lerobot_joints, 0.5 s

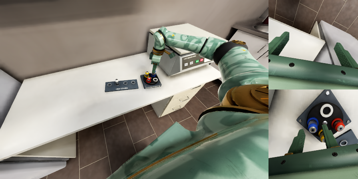R joints 83 68 -74 91 -131 107 132, 512 -442 851, 0 -1 -100, -59 81 0, 42. L joints 8 118 6 118 144 -93 56, 402 404 1004, 0 0 -100, 0 100 0, 110. Torso joints 234. Base. Head -34 52. Camera 174 -42 1261, 51 -34 -79, -56 -83 0
{"right_j1.pos": 83.4, "right_j2.pos": 68.3, "right_j3.pos": -74.2, "right_j4.pos": 91.0, "right_j5.pos": -131.4, "right_j6.pos": 107.0, "right_j7.pos": 131.5, "right_grip.pos": 38, "left_j1.pos": 8.3, "left_j2.pos": 118.4, "left_j3.pos": 5.9, "left_j4.pos": 118.2, "left_j5.pos": 143.6, "left_j6.pos": -93.0, "left_j7.pos": 55.9, "left_grip.pos": 100, "t1.pos": 234.5, "forward.pos": 0.0, "left.pos": 0.0, "turn_left.pos": 0.0, "pan.pos": -33.9, "tilt.pos": 52.1}

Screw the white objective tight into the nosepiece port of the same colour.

{"right_j1.pos": 92.7, "right_j2.pos": 59.6, "right_j3.pos": -76.6, "right_j4.pos": 92.3, "right_j5.pos": -134.3, "right_j6.pos": 116.8, "right_j7.pos": 116.8, "right_grip.pos": 38, "left_j1.pos": 8.3, "left_j2.pos": 118.4, "left_j3.pos": 5.9, "left_j4.pos": 118.3, "left_j5.pos": 143.6, "left_j6.pos": -93.0, "left_j7.pos": 55.9, "left_grip.pos": 100, "t1.pos": 234.5, "forward.pos": 0.0, "left.pos": -0.1, "turn_left.pos": 0.0, "pan.pos": -33.9, "tilt.pos": 52.1}
